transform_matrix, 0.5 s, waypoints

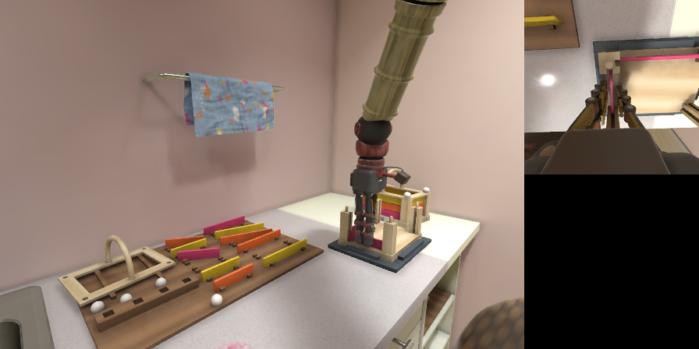R 494 -322 59, -1 0 -100, 9 -100 0, 18. Base. Camera 115 313 351, 78 -60 -18, -61 -79 -1
matrix: 0.996 0.093 -0.005 0.494 0.093 -0.996 0.000 -0.322 -0.005 -0.001 -1.000 0.059; gripper: 0.018
base: 0.000 0.000 0.000

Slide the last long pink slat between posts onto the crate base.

matrix: 1.000 0.000 -0.003 0.515 0.000 -1.000 0.018 -0.309 -0.003 -0.018 -1.000 0.141; gripper: 0.021
